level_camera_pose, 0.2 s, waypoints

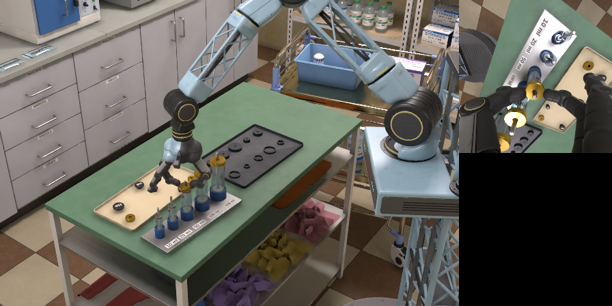R -143 1157 1647, 0 100 0, -98 0 19, 29, tips 0 -29 158, 30 99 175, 0 24 160, -30 95 176. Camera 1300, 0 53 85, 100 0 0
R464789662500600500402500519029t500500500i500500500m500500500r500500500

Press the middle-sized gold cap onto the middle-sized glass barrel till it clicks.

R464793662500600500402500519014t500507497m500490496r500501500
